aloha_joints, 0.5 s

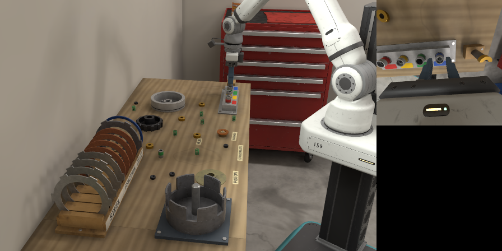R joints 98 31 105 0 44 -41, -16 -520 71, 1 -1 -100, -84 -54 0, 31. Torso joints 502. Base. Camera 1360 407 666, -69 -58 -44, -64 76 0
[1.718, 0.546, 1.829, 0.009, 0.762, -0.720, 0.28, 0.502, 0.000, 0.000, 0.000]

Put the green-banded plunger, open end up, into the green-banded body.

[1.548, 0.459, 1.902, 0.007, 0.774, -0.531, 0.28, 0.502, 0.000, 0.000, 0.000]
